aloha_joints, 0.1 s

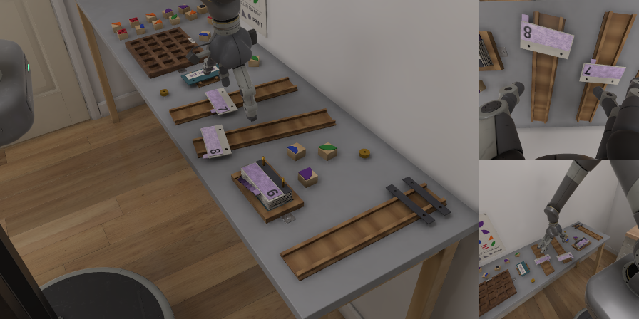R joints 20 45 32 108 -50 40 -65, 595 59 104, 7 2 -100, -5 100 2, 134, tips 0 -80 176, 30 125 157, 0 77 178, -30 121 160. Torso joints 886. Camera 297 -844 723, 23 72 -66, 93 -36 -7
[0.346, 0.785, 0.560, 1.889, -0.876, 0.690, -1.141, 0.88, 0.000, -0.080, 0.176, 0.030, 0.125, 0.157, 0.000, 0.077, 0.178, -0.030, 0.121, 0.160, 0.886]

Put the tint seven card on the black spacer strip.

[0.236, 0.805, 0.550, 1.844, -0.871, 0.723, -1.058, 0.89, 0.000, -0.080, 0.176, 0.030, 0.125, 0.157, 0.000, 0.078, 0.178, -0.030, 0.126, 0.156, 0.886]
